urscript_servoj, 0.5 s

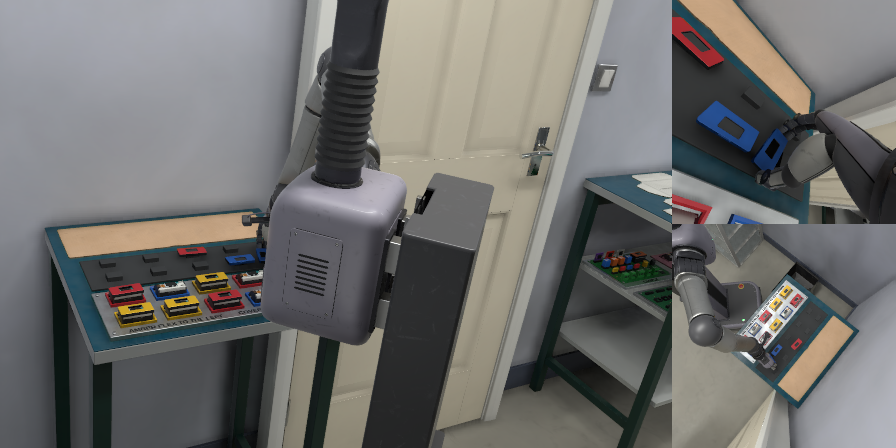R joints 151 53 -41 115 12 30 -21, 307 -500 871, 0 0 -100, 54 -84 0, 58, tips 13 3 104, 20 74 105, 5 73 105, -9 34 54. Torso joints 833. Base. Camera -163 882 1626, 21 -89 -41, -95 -28 13
servoj([2.6303, 0.9229, -0.7228, 2.0149, 0.2048, 0.5314, -0.3730])
rq_move(72)
set_thumb([0.013, 0.003, 0.104])
set_index([0.020, 0.074, 0.105])
set_middle([0.005, 0.073, 0.105])
set_ring([-0.009, 0.034, 0.054])
set_torso([0.833])
set_base([0.000, 0.000, 0.0000])

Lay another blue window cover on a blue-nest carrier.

servoj([2.5848, 0.6851, -0.5701, 2.2764, 0.7918, 0.7330, -0.2252])
rq_move(83)
set_thumb([0.013, 0.005, 0.104])
set_index([0.020, 0.073, 0.105])
set_middle([0.005, 0.071, 0.105])
set_ring([-0.009, 0.034, 0.053])
